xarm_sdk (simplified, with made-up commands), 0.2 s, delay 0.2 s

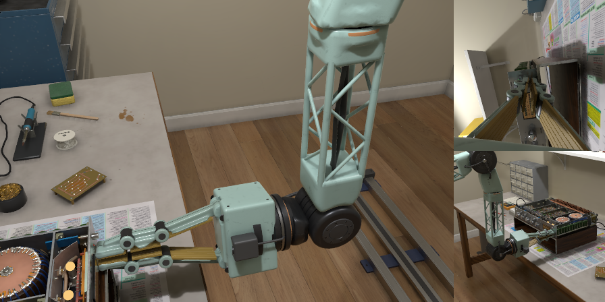R 1007 -136 131, 100 0 0, 0 28 -96, 6. Camera 941 316 615, -19 -79 -58, -97 24 -1
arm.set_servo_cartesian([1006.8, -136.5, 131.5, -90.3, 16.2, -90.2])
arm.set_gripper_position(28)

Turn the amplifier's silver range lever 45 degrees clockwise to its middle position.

arm.set_servo_cartesian([1006.8, -136.9, 134.6, -90.1, 34.0, -90.1])
arm.set_gripper_position(0)
